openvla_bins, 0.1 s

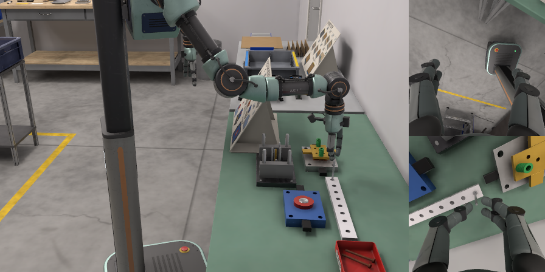R 415 56 1522, 9 90 44, 43 -43 79, 15, tips 0 -16 146, 12 16 147, -12 15 147. L -62 -264 2156, 1 92 40, 24 39 -89, 126, tips 0 75 145, 12 -74 147, -12 -74 147. Base. Camera 783, -2 -91 -40

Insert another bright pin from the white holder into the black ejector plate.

128 131 129 128 128 128 30 128 128 128 128 128 128 128 128 128 128 128 128 128 128 128 255 128 128 128 128 128 128 128 128 128 128 128 128
